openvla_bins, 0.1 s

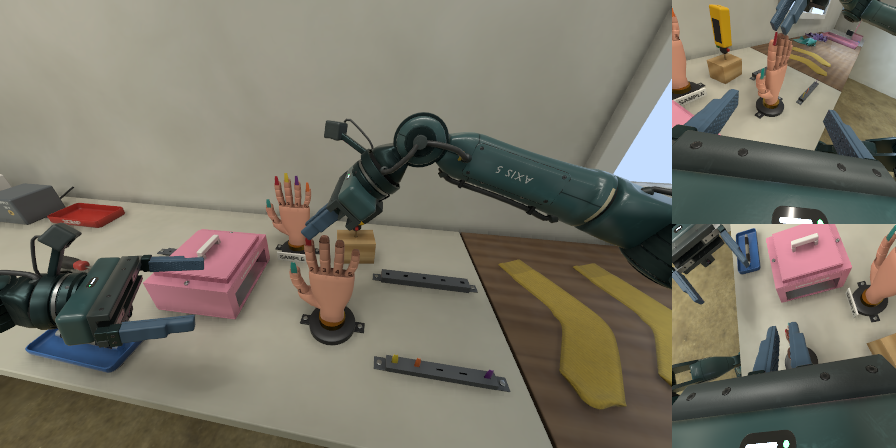R -39 6 413, -70 54 47, 17 -51 84, 14. L -212 96 366, 92 2 38, 32 50 -80, 110. Base. Camera 475, 0 -85 -53

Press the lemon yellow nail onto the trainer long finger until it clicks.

144 131 121 128 128 128 33 128 128 128 128 128 128 255 128 128 128
